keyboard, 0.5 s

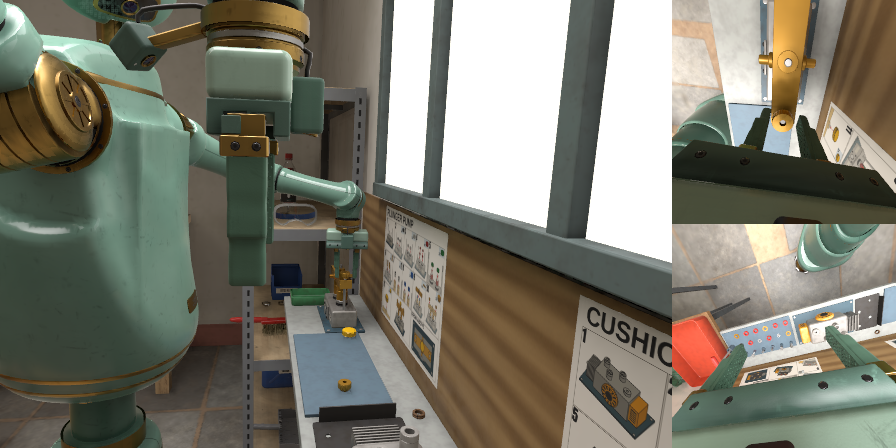R -55 65 309, 0 100 0, -10 0 99, 110. L 37 327 1190, 0 100 0, 100 0 0, 37. Base. Camera 480, 0 16 99, 100 -3 0

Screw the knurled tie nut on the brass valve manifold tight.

L> r1 q55
